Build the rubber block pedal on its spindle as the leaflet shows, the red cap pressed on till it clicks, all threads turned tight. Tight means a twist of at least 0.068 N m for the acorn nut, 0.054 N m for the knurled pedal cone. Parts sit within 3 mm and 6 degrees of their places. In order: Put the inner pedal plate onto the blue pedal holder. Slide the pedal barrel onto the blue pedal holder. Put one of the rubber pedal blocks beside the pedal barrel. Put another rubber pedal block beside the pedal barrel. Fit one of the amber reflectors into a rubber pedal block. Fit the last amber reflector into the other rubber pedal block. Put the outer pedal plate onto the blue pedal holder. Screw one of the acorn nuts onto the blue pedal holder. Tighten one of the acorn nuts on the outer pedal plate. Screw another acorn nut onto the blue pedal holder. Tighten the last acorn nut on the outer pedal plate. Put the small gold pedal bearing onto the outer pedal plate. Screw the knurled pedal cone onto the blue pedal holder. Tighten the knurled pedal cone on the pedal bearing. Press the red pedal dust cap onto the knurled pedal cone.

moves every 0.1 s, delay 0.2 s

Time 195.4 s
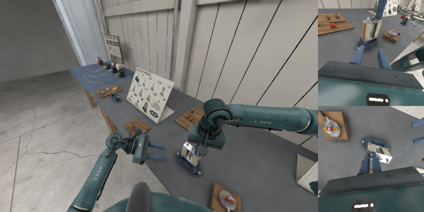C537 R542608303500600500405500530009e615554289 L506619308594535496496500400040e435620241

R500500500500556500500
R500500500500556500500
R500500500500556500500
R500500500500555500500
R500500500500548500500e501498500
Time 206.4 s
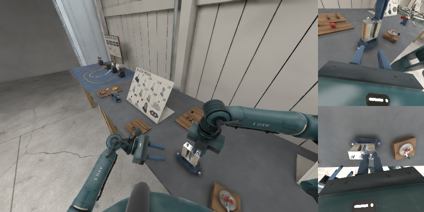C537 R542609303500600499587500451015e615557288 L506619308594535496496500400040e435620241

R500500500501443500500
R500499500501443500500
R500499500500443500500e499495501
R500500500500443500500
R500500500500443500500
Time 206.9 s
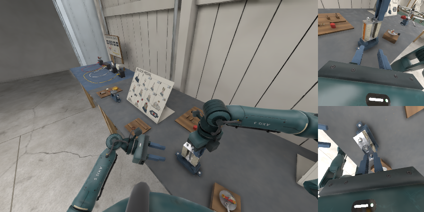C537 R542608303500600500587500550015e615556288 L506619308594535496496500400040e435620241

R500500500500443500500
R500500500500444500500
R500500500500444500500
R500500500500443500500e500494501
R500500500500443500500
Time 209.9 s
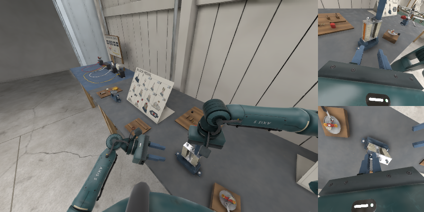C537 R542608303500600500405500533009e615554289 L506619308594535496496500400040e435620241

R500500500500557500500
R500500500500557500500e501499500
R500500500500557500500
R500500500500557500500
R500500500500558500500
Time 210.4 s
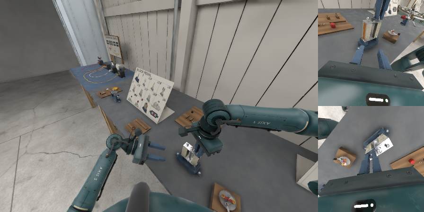C537 R542608303500600499480501598009e615554289 L506619308594535496496500400040e435620241

R500500500501557500500
R500500500501557500500
R500500500500556500500e500500500
R500500500500554500500
R500500500500549500500
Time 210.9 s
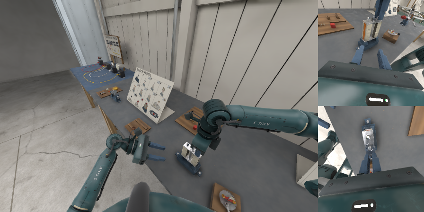C537 R542608303500600500575500567009e615556289 L506619308594535496496500400040e435620241

R500500500500541500500
R500500500500533500500
R500500500500525500500
R500500500500521500500
R500500500500519500500
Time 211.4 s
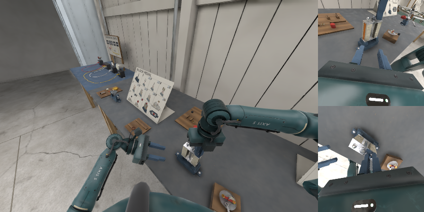C537 R542608303500600499600500496009e615557288 L506619308594535496496500400040e435620241

R500499500500517500500
R500499500500515500500e501497500
R500499500500514500500
R500500500500513500500
R500500500500512500500
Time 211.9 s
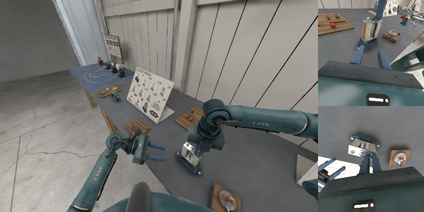C537 R542608303500600499595500468009e615557288 L506619308594535496496500400040e435620241

R500499500500511500500
R500499500500510500500
R500500500501509500500
R500500500501509500500
R500500500500510500500
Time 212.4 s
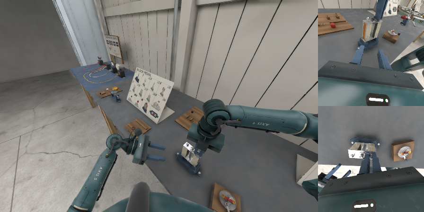C537 R542608303500600499586500448009e615557288 L506619308594535496496500400040e435620241

R500500500500510500500
R500500500500510500500
R500500500500510500500
R500499500500510500500
R500499500500509500500
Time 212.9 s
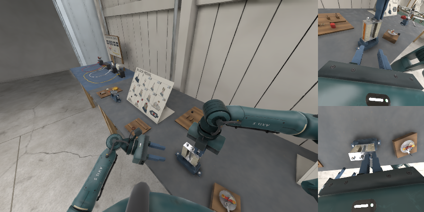C537 R542608303500600500576500435009e615557288 L506619308594535496496500400040e435620241

R500500500500509500500
R500500500500510500500
R500500500500510500500
R500499500500510500500
R500499500500510500500
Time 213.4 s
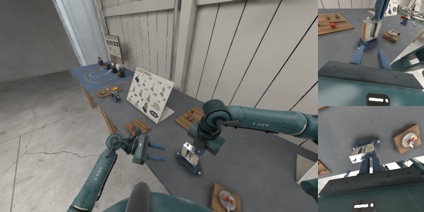C537 R542608303500600500563500423009e615558288 L506619308594535496496500400040e435620241

R500500500500509500500
R500500500500506500500
hold
hold
hold
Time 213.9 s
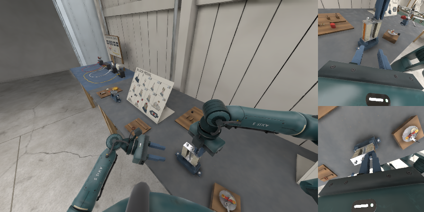C537 R542608303500600500551500414009e615558288 L506619308594535496496500400040e435620241

hold
hold
hold
R500500500500501500510
R500500500500501500507
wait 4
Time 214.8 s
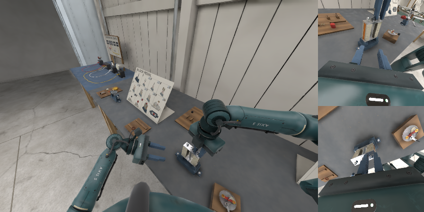C537 R542608303500600500550500413016e615558288 L506619308594535496496500400040e435620241

R500488500
R500477501500499500500
R502475508502495499500e501486503
R504482516505491498500
R507490524508488498500
R508497529509485497518
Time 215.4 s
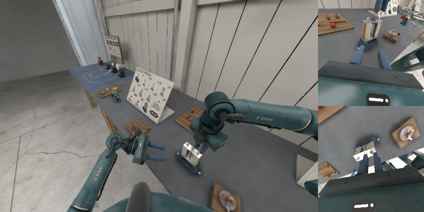C537 R542602304500600500551500414016e615555289 L506619308594535496496500400040e435620241

R509501532510484497500
R508502532510484497500
R508502531510484497500
R508502531511484497500
R508503531511484497500
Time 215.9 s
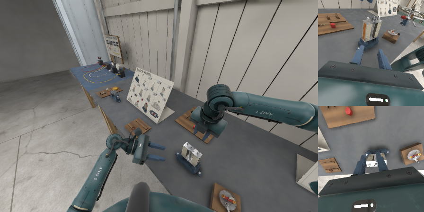C537 R546599319503598517573510433034e616553288 L506619308594535496496500400040e435620241

R508504531510484497500
R508506531510484497500
R507507530509484497500
R507509529504484497500
R507510528497484496500
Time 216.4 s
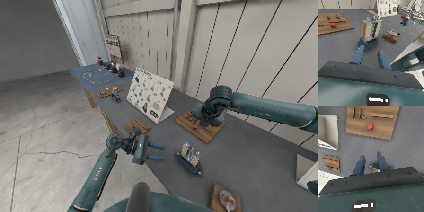C537 R550601336500593536590515459034e618554285 L506619308594535496496500400040e435620241

R507513527493484496500
R507514526491483496500e489500513
R508516525490483496500e487499515
R508515526491484496500
R508517526491484496500
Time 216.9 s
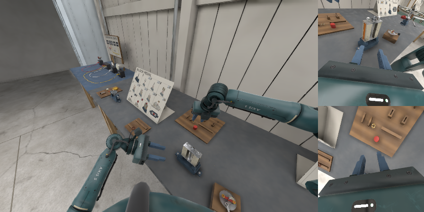C537 R554606349496595532598510484034e616555288 L506619308594535496496500400040e435620241

R508518526491484496500
R509521528491484495500
R510522530491484495500
R510522528491484496500
R509520523492486496500
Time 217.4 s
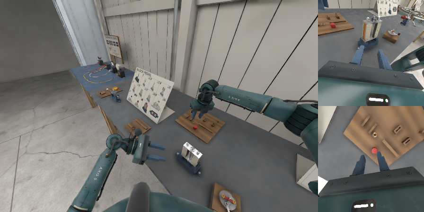C537 R559617365496599512599502516034e605557298 L506619308594535496496500400040e435620241

R506518517495491497500
R504516512
R502510506
R501503502
hold
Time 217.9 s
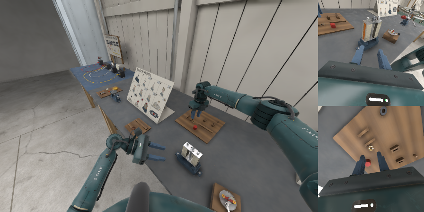C537 R562626375500600499594500535034e589560307 L506619308594535496496500400040e435620241

hold
hold
R500509500
R500518500
R499522499
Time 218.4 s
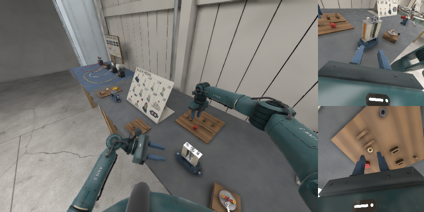C537 R563628377500600500594500535034e588561307 L506619308594535496496500400040e435620241

R499520499
R500512499
R500505500
hold
hold
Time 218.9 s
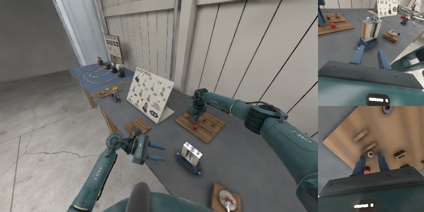C537 R563637376501600500594500535034e586565307 L506619308594535496496500400040e435620241

hold
R500500500
R500502500
R500503500
R500503500500500501500
R500502500
R500503500
R500503499
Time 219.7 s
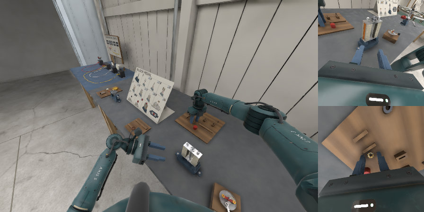C537 R562638376500600500594500535034e585565307 L506619308594535496496500400040e435620241

R500503499
R500503499
R500500500
hold
hold
hold
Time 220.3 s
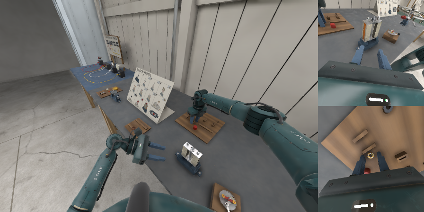C537 R563638376500600500594501535034e585566307 L506619308594535496496500400040e435620241

hold
hold
hold
R500499500
hold
R500499500500500500466
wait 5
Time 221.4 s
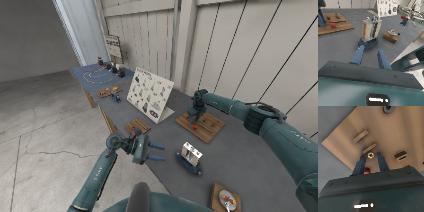C537 R562638376500600500594500535031e585565307 L506619308594535496496500400040e435620241

hold
hold
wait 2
R500485500
R500470499501500500500
R499458495503499500500
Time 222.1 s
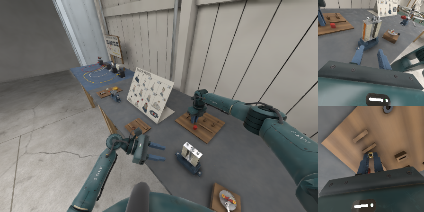C537 R562638376500600500594500535016e585565307 L506619308594535496496500400040e435620241

R496457487504498500500
R492462479508496500500
R488469471511495500500
R486472465514494500500
R485471462515493500500
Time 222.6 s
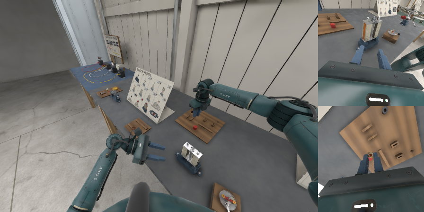C537 R560618369500600510592496539016e598557303 L506619308594535496496500400040e435620241

R484472460515493500500
R483474458515493500500
R483480457509493499500
R483485455500492499500
R483490453491492498500
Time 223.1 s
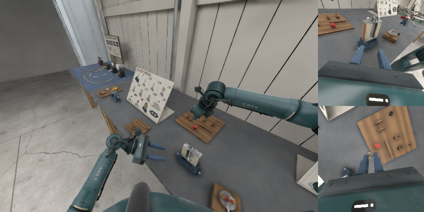C537 R552603348498593536587483547016e615552289 L506619308594535496496500400040e435620241

R483495451485492498500
R483499450482493497500e492496510
R483501449481493497500e490495512
R485503453483493497500
R486507459486494498500
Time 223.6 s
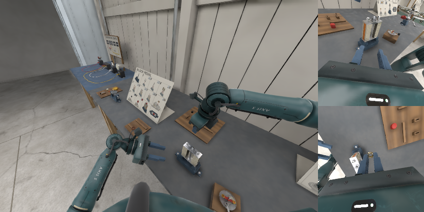C537 R544599326497598520580490560016e616550289 L506619308594535496496500400040e435620241

R490510472491496499500
R495512484
R498509494
hold
hold
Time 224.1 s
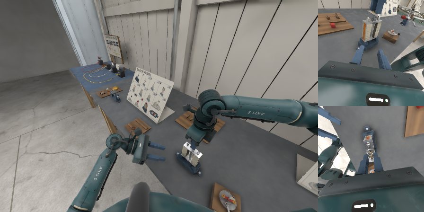C537 R538603307500600500574500567016e612551293 L506619308594535496496500400040e435620241

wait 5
R500500501
hold
hold
hold
R500501500499500500500
R501501499
R501502499
R501503499
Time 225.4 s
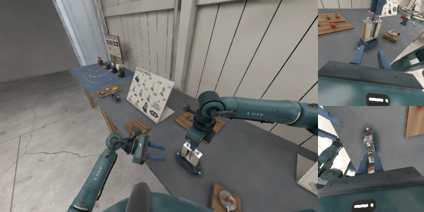C537 R538604308500600500574500567016e612552293 L506619308594535496496500400040e435620241

R501504500500500499500
R500505500
R500505500
R500499500
hold
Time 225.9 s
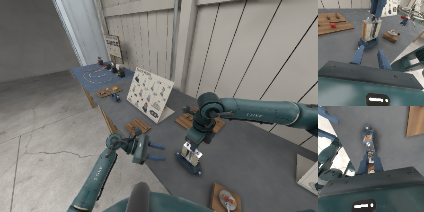C537 R538605307500600500574500567016e612552293 L506619308594535496496500400040e435620241

hold
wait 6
R500501500
R501501499
hold
R501500500
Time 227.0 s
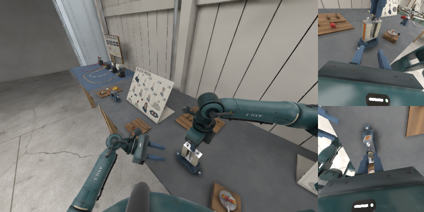C537 R538605307500600500574500567016e612552293 L506619308594535496496500400040e435620241

R501500501
hold
R501501502500500500500
R500501502
hold
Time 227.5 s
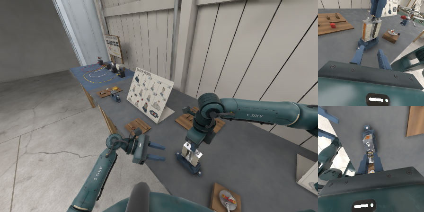C537 R539605307500600499574500568016e612552293 L506619308594535496496500400040e435620241

R500500501
R500500500
hold
R500501500
hold
R501501500
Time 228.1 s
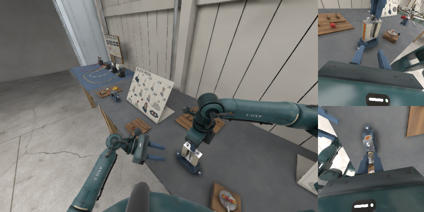C537 R539606307500600499574500567016e612553293 L506619308594535496496500400040e435620241

R501501500
R501502500
hold
hold
hold
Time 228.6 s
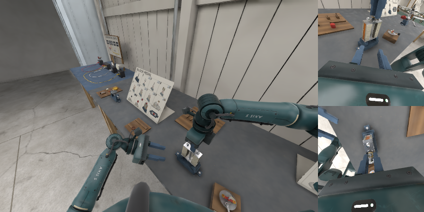C537 R539606307500600499574500568016e612553293 L506619308594535496496500400040e435620241

hold
R500502501
R500504501
R500504500
R501503500
hold
R500501501
